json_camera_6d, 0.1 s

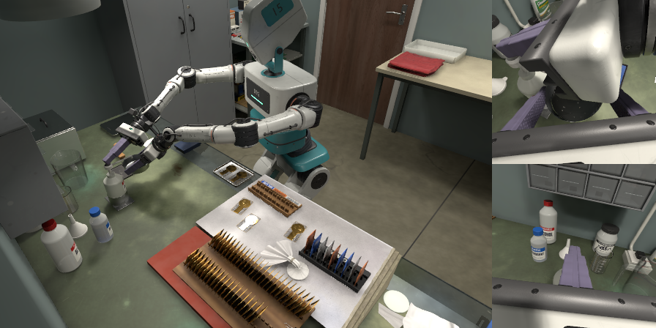R -536 -14 1299, -54 74 -40, -81 -34 47, 0. L -464 -4 1406, -73 42 53, 21 -60 77, 104. Base. Camera 942, -3 -80 -60
{"right": {"position": [-0.536, -0.014, 1.299], "rotation": [-0.214, -0.583, -0.784, -0.814, -0.337, 0.473], "gripper": 0.000}, "left": {"position": [-0.464, -0.004, 1.406], "rotation": [-0.646, -0.679, -0.349, 0.213, -0.599, 0.772], "gripper": 0.104}, "base": [0.000, 0.000, 0.000]}

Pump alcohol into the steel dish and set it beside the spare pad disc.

{"right": {"position": [-0.534, 0.002, 1.310], "rotation": [-0.222, -0.576, -0.787, -0.809, -0.341, 0.478], "gripper": 0.000}, "left": {"position": [-0.464, -0.003, 1.406], "rotation": [-0.650, -0.677, -0.345, 0.210, -0.596, 0.775], "gripper": 0.094}, "base": [0.000, 0.000, 0.000]}
